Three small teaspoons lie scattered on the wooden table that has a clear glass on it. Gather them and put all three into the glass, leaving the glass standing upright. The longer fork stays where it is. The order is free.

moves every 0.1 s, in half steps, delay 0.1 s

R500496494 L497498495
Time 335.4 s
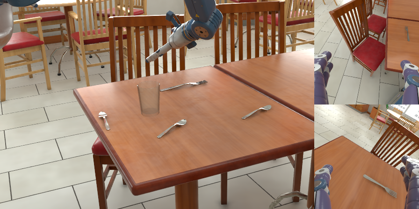C522 R497587586447543574562460568126t500425646i512574647m488574647e498497497 L376555648566565538548502412126t500575645i512426647m488426647e302461572

R507498490 L492498498
hold
hold
hold
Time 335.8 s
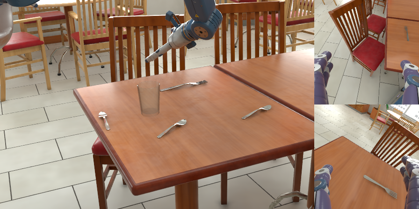C522 R498587585448543573562460568126t500425646i512574647m488574647e497497498 L375555648566565538548502413126t500575645i512426647m488426647e302461572

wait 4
R505498491t500501500i500499500m500499500
R524502480497500497500t500512500i500488500m500488500
R547508465496496493500
R571510447493486481500t500511499i500489499m500489499
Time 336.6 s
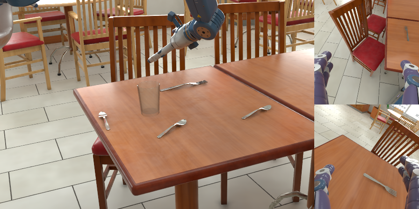C522 R501588584448544573561460568118t500432646i512567647m488567647e498497497 L375556649566565538548501413126t500575645i512426647m488426647e302461572

R582510436489474472500t500507499i500490499m500490499
R592506430486464463500t500506500i500489500m500489500
R594502431482458453500t500506500i500488500m500488500
R589500434479454448500t500506500i500488499m500488499
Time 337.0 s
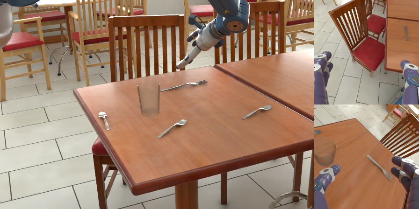C522 R521591570446564555531455583092t500442646i512552647m488552647e499502496 L375555648566565538548502413126t500575645i512426647m488426647e302461572

R582500438480452447500t500507500i500488494m500488494
R575502440479452448500t500508500i500488489m500488489
R571504441479452448500t500509500i500487486m500487486
R568508442478452446500t500509496i500489489m500489489
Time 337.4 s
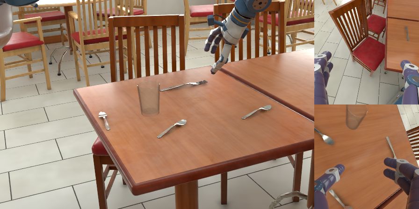C522 R539593558459587528485464592066t500451646i512535637m488535637e498505500 L375555649566565538548502413126t500575645i512426647m488426647e302461572

R561514444479454448500t500509492i500489494m500489494
R556522447480458451500t500509489i500490498m500490498
R549530451483462456500t500512487i500495499m500495499
R537538458486468463500t500511491i500495500m500495500
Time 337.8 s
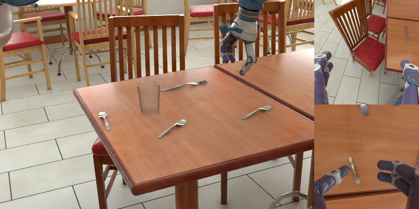C522 R551598550482598509452483586044t500462637i512524631m488524631e498504501 L375555649566565538548502413126t500575645i512426647m488426647e302461572

R526544468489476472500t500509495i500497500m500497500
R513542477493486481500t500506498i500497500m500497500
R504534485496494491500t500505500
R497516487t500505500
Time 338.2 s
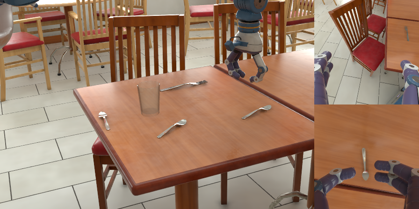C522 R557608545498600501438498578029t500474629i512520630m488520630e498507503 L375555649566565538548502413126t500575645i512426647m488426647e302461572

Rt500508498i500497498m500497498
Rt500502499i500498499m500498499
R494494490t500505497i500494498m500494498
Rt500500501i500499500m500499500
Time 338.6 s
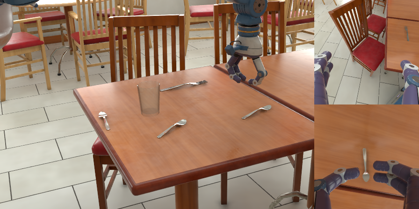C522 R557609545498600501437498578021t500479628i512518629m488518629e498508503 L375555648566565538548502413126t500575645i512426647m488426647e302461572

Rt500499502i500502502m500502502
Rt500498502i500504502m500504502
hold
R494492486
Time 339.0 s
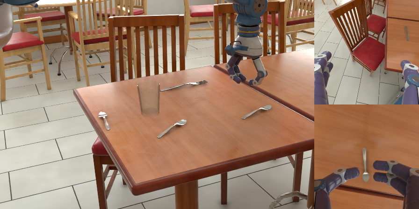C522 R557609545498600501437498578023t500479629i512519631m488519631e498508504 L375555649566565538548502413126t500575645i512426647m488426647e302461572

R494490486
hold
hold
hold
R493498488 L497504497
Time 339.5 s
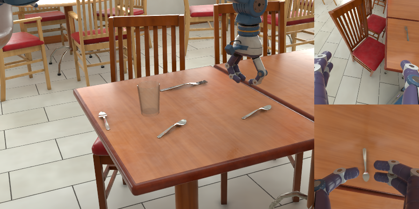C522 R557609545498600501437498578024t500479629i512520631m488520631e498507503 L375555649566565538548502413126t500575645i512426647m488426647e302461572

R493510488e491552531 L497516497e542530526
R495528488e491570531 L495532496e541548526
R495542488e491586533 L495546496e540560528
R494548490e490592535 L496552499e543562531
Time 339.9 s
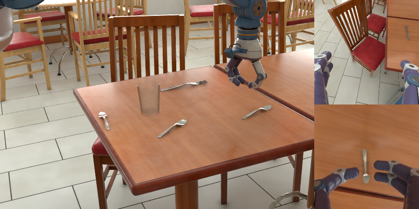C522 R557613545498600502437498578024t500479629i512520631m488520631e498513503 L375560648566565538548502413126t500575645i512426647m488426647e303467572

R494544490e491586533 L496548499e544560529
R494538490e491584531 L497542497e541558526
R494534490501500498500e490580528 L495538495e539556523
R494532490e492578529 L495538495e539556523
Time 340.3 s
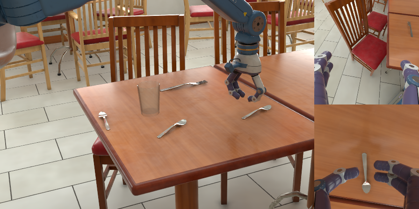C522 R557624545498600501437498578024t500479629i512520631m488520631e498523504 L375570649566565538548501413126t500575645i512426647m488426647e303476573

R495524488e492572527 L497530497e538552519
R495510488 Le538538519
hold
hold
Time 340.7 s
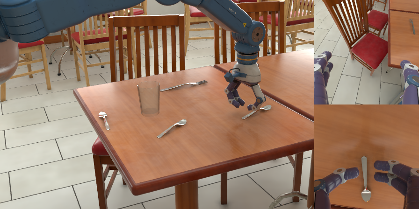C522 R557629545498600502437498578024t500479629i512520631m488520631e498527503 L375576649566565538548501413126t500575645i512426647m488426647e303481572

R495496488
hold
Rt500502500
R498498491t500504499i500498499m500498499
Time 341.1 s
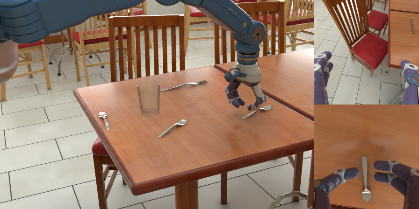C522 R557629545498600502437498578024t500479629i512520631m488520631e498527503 L375575649566565538548502413126t500575645i512426647m488426647e303481572

R500500494t500502500i500497500m500497500 L495500496
R500502494t500504499i500497499m500497499
R500502494t500507497i500495498m500495498
R500502494t500500501i500499500m500499500
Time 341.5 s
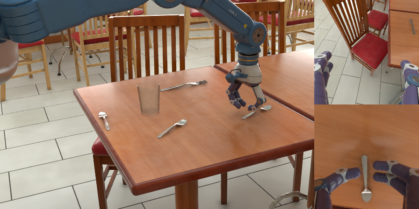C522 R558630546498600502437498578018t500483629i512517630m488517630e497530505 L375576649566565538548502413126t500575645i512426647m488426647e303481572

R498504493498502499500i500501501m500501501
R498504491t500496502
R498504491
R496504491501502498500
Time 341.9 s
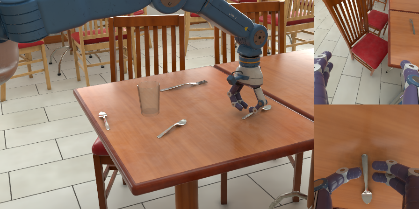C522 R559632546498600501437498578018t500482630i512517631m488517631e497534507 L375576649566565538548502413126t500575645i512426647m488426647e303481572

R494502490
R494502490
R494504490498502499500
R493506490
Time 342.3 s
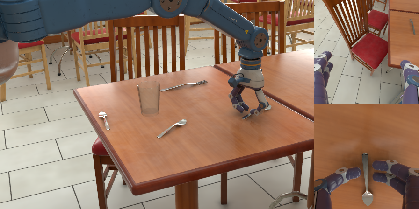C522 R560634547498600501438498578019t500482630i512518631m488518631e496538508 L375576649566565538548502413126t500575645i512426647m488426647e303481572

R491504489
R487502488501502498500
R487504486
R487504486
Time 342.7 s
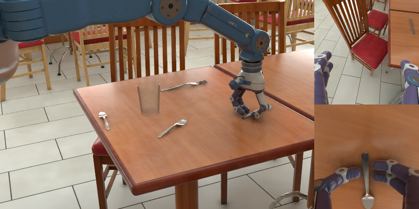C522 R560636547498600501438498579019t500482630i512518631m488518631e496541509 L375576649566565538548502413126t500575645i512426647m488426647e303481572

R487504486
R487492488 L501500496500500500500
Rt500499501
hold
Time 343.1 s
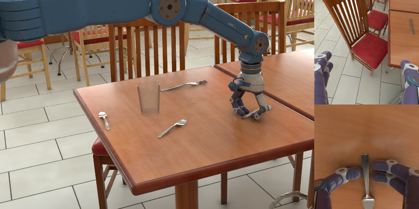C522 R560636547499600501438499579019t500482629i512518631m488518631e496540509 L375576648566565537548501412126t500575645i512426647m488426647e303481572

hold
hold
R489492487
R489494487
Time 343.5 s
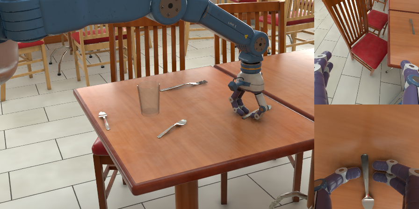C522 R560636547499600501438499579019t500481629i512518631m488518631e496540508 L376576648566565537548501412126t500575645i512426647m488426647e303481572

R489496487
hold
hold
hold
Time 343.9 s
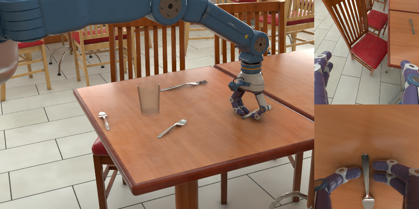C522 R560637547499600501438499579019t500481629i512518631m488518631e496541509 L375576648566565537548501412126t500575645i512426647m488426647e303481572

Rt500505501i500495500m500495500
hold
Rt500504500i500495500m500495500
Rt500503500i500495500m500495500
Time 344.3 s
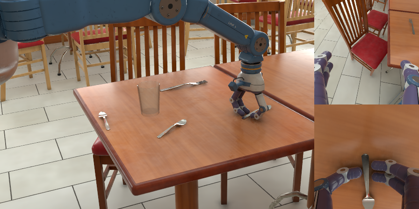C522 R560637547499600501438499579013t500485629i512515631m488515631e496541508 L376576648566565537548501412126t500575645i512426647m488426647e303481572

R489494489t500503500i500495500m500495500
Ri500495500m500495500
Rt500499500i500499500m500499500
Rt500503498i500497498m500497498
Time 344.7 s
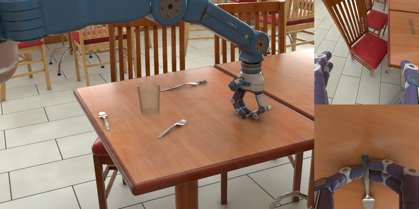C522 R561636547499600501438499579006t500487630i512510631m488510631e496541509 L375576648566565537548501412126t500575645i512426647m488426647e303481572

Rt500508495i500493496m500494496
Rt500512492i500491494m500491494
hold
Rt500511494i500490495m500490495
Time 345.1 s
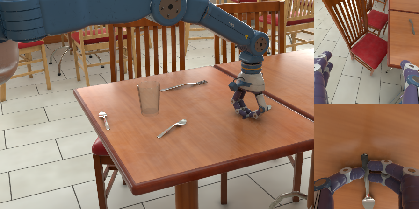C522 R561637547498600501438499579003t500489628i512509630m488509630e496541509 L376576648566565537548501412126t500575645i512426647m488426647e303481572

hold
hold
R487490488 L497494497
R487480488e489532516 L497484497e537500525
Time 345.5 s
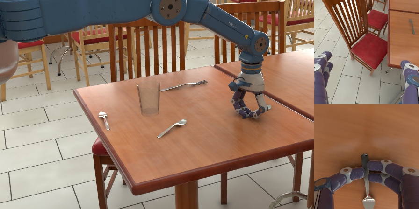C522 R561637547499600501438499579003t500489628i512509630m488509630e496541509 L376576648566565537548501412126t500575645i512426647m488426647e303481572

R489464487e489518516 L495470496e539484525
R487448486e489502516 L495456496e539472525
R485438486e492488514 L495446495e538466521
R487434486e492484514 L495442496e538464519
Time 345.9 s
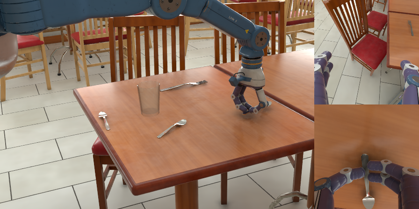C522 R560630547498600501438498579003t500489628i512509630m488509630e496532508 L376569648566565537548501412126t500575645i512426647m488426647e303473571

R490442485e489496516 L495450496e539468523
R489450487e489506518 L497456497e540472528
R489450489e489504518 L497456497e541470526
R489450489e489504518 L497456497e541470526
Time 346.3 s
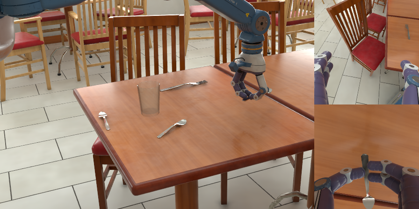C522 R560621547498600501438498579003t500489628i512509630m488509630e496524508 L376560648566565537548501412126t500575645i512426647m488426647e302466571

R489450487e489506518 L495458496e540472528
R488448484e489504518 L495454496e540470528
R488450484e489506518 L495456496e542470528
R489456487e486514519 L494462498e543472531
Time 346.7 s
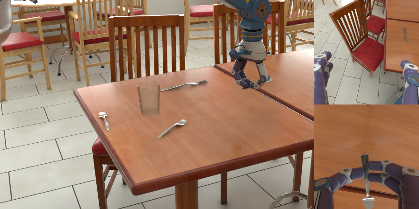C522 R560611547498600501438498579003t500489628i512509630m488509630e496513508 L376549648566565537548501412126t500575645i512426647m488426647e302454571

R489470487e486530519 L495478496e545488533
hold
hold
hold
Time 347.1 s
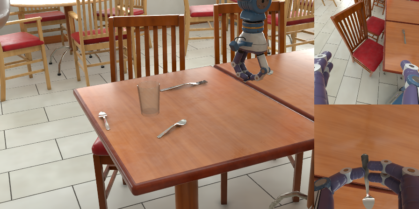C522 R561607547498600501438498579003t500489628i512509630m488509630e496511508 L376546648566565537548501412126t500575645i512426647m488426647e302451572

hold
hold
R483482487495494495500
R477476492488484490500
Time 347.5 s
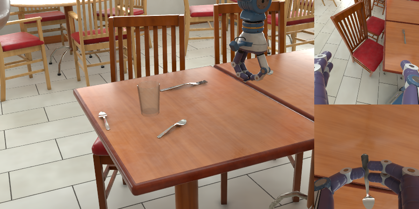C522 R560606547499600500437500578003t500489628i512509630m488509630e496509508 L376546648566565537548501412126t500575645i512426647m488426647e302451572

R468468497480470484500
R459466499473458478500
R450462501466446472500
R448464502462438471500
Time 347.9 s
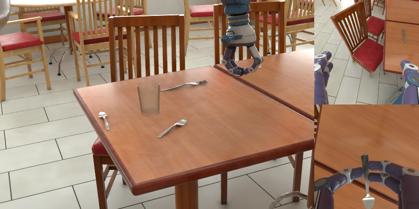C522 R553601549516598485419521554003t500489628i512509630m488509630e493493511 L376546648566565537548501412126t500575645i512426647m488426647e302451572

R447466504459436470500
R445468503457434469500
R445470503459434470500
R445472505461434470500
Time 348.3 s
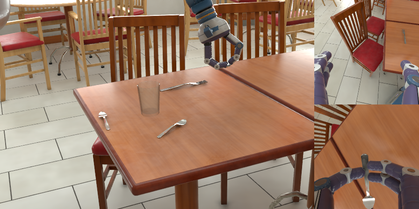C522 R544596551542587474411545510003t500489629i512509630m488509630e487484516 L376546648566565537548501412126t500575645i512426647m488426647e302451572

R445474505461434468500
R442474507459434468500
R440476506459434470500
R440478506461434470500
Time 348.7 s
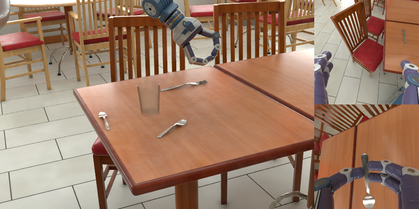C522 R533590554571567479432558456003t500489628i512509630m488509630e477478525 L376546648566565537548501412126t500575645i512426647m488426647e302451572

R440480506461434470500
R438480506461434470500
R438480506461434468500
R438480506463436469500
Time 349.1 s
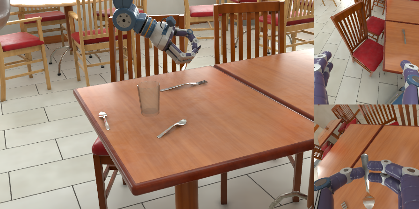C522 R519585557589545506482548414003t500489629i512509630m488509630e463478536 L376546648566565537548501412126t500575645i512426647m488426647e302451572

R436482507461436470500
R431484508461436470500
R431486510464438471500
R429490509466442474500
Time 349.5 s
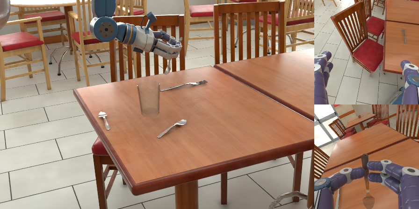C522 R507582560589533532525525406003t500489629i512509630m488509630e458481540 L376546648566565537548501412126t500575645i512426647m488426647e302451572

R431494510473452478500
R435498511480462482500
R450504509488478490500
R465506505493488494500
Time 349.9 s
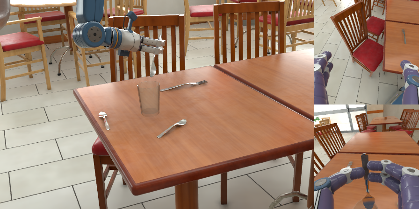C522 R492581564579529555557502418003t500489629i512509630m488509630e448485546 L376546648566565537548501412126t500575645i512426647m488426647e302451572

R482504499
R493500496 L497498497
hold
hold
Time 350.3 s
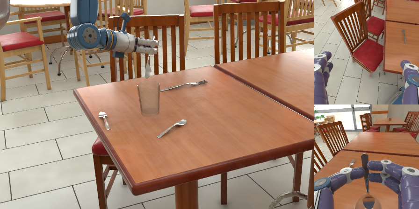C522 R490581564578529556558500419003t500489629i512509630m488509630e445486547 L376546648566565537548501412126t500575645i512426647m488426647e303451572

hold
hold
R499500498
R499502496
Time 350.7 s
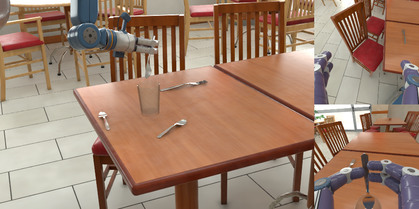C522 R490581564578529556558500419003t500489629i512509630m488509630e445486547 L376546648566565537548501412126t500575645i512426647m488426647e303451572

hold
hold
hold
R498512501t500510494i500490494m500490493
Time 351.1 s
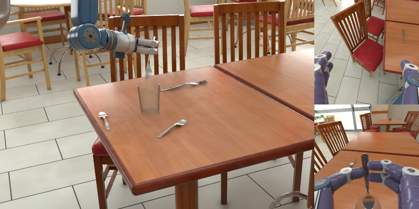C522 R490582564578529556558500419003t500489629i512509630m488509630e445487547 L376546648566565537548501412126t500575645i512426647m488426647e303451572

R498526506503500497500
R499542504504500493500
R498554499507502490500
R497560497507502490500
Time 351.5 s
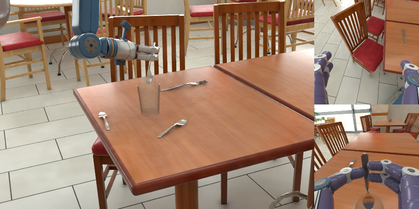C522 R490588565579525556558500419003t500489629i512509630m488509630e446493549 L376546648566565537548501412126t500575645i512426647m488426647e303451572

R495560495506500493500
R495554495503500497500
R495550495
R497540495
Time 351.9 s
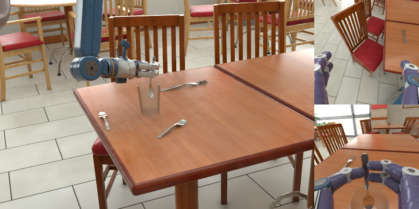C522 R490601565580519557558500418003t500489629i512509630m488509630e447512550 L376546648566565537548501412126t500575645i512426647m488426647e303451572

R497530495
R499518496
R499508496
R499502496
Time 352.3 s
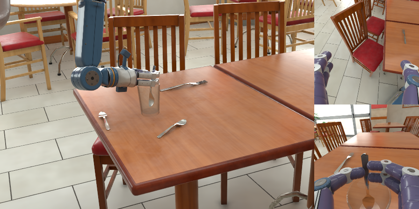C522 R490606565580519557558500418003t500489629i512509630m488509630e448516549 L376546648566565537548501412126t500575645i512426647m488426647e303451572

hold
hold
Rt500505497i500495497m500495497
Rt500501500i500499500m500499500
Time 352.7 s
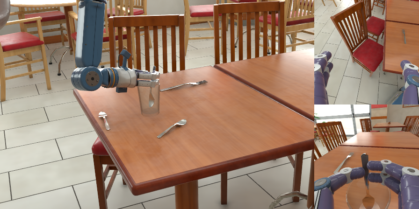C522 R490606565580520557558500418003t500488629i512509630m488509630e448517549 L376546648566565537548501412126t500575645i512426647m488426647e303451572

Rt500498500i500502500m500502500
Rt500496500i500504500m500504500
Rt500495500i500506500m500506500
Ri500506500m500506500
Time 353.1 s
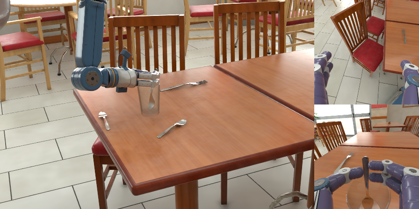C522 R490606565580520557558500418009t500486629i512511630m488511630e448516549 L376546648566565537548501412126t500575645i512426647m488426647e303451572

Rt500498500i500504500m500504500
hold
hold
hold
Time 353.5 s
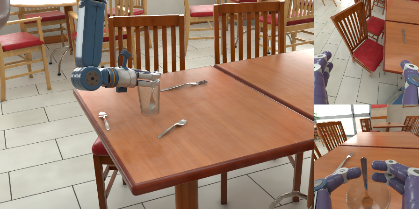C522 R490606565580520557558500418016t500483629i512516631m488516630e448516549 L376546648566565537548501412126t500575645i512426647m488426647e303451572

hold
R501474498t500496500i500504500m500504500
R501450496502502501500
R499440483510516509500
